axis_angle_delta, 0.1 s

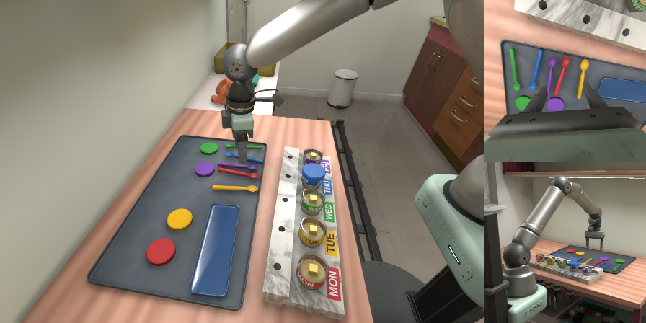R 620 -75 104, 0 0 -100, -25 97 0, 72. Base. Camera 549 442 491, 10 -77 -63, -99 -13 1

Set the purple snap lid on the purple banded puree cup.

position: 5.2 -0.7 -1.3; rotation: -0.15 -0.99 -0.01 0.3
